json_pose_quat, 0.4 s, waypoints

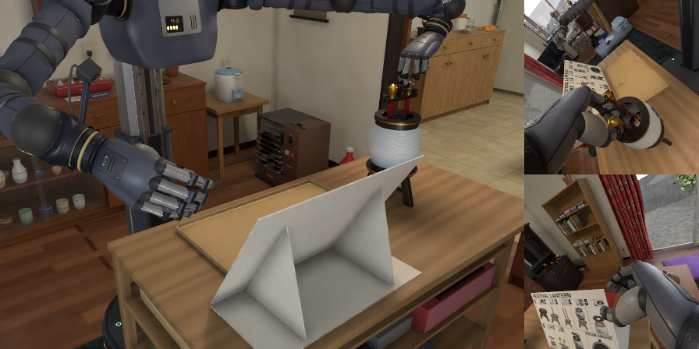R 655 -381 326, 18 86 -48, 98 -20 1, 34, tips 15 23 125, 21 71 125, 4 71 125, -12 72 122, -28 74 109. L 568 402 322, 0 -1 -100, 15 99 -1, 13, tips 20 -32 124, 25 -61 125, 5 -60 125, -10 -40 60, -21 -40 55. Base. Camera 1157 -757 618, -64 65 -41, 71 70 1
{"right": {"position": [0.655, -0.381, 0.326], "rotation": [0.318, -0.666, -0.546, -0.396], "gripper": 0.034, "thumb": [0.015, 0.023, 0.125], "index": [0.021, 0.071, 0.125], "middle": [0.004, 0.071, 0.125], "ring": [-0.012, 0.072, 0.122], "little": [-0.028, 0.074, 0.109]}, "left": {"position": [0.568, 0.402, 0.322], "rotation": [0.001, 0.075, 0.997, -0.003], "gripper": 0.013, "thumb": [0.020, -0.032, 0.124], "index": [0.025, -0.061, 0.125], "middle": [0.005, -0.060, 0.125], "ring": [-0.010, -0.040, 0.060], "little": [-0.021, -0.040, 0.055]}, "base": [0.000, 0.000, 0.000]}

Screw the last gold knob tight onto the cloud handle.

{"right": {"thumb": [0.015, 0.022, 0.125], "little": [-0.027, 0.074, 0.109]}, "left": {"position": [0.568, 0.402, 0.320], "rotation": [-0.001, 0.094, 0.996, -0.001], "gripper": 0.000, "thumb": [0.015, -0.058, 0.114], "index": [0.022, -0.049, 0.121], "middle": [0.005, -0.050, 0.120], "ring": [-0.010, -0.041, 0.057], "little": [-0.021, -0.041, 0.053]}}
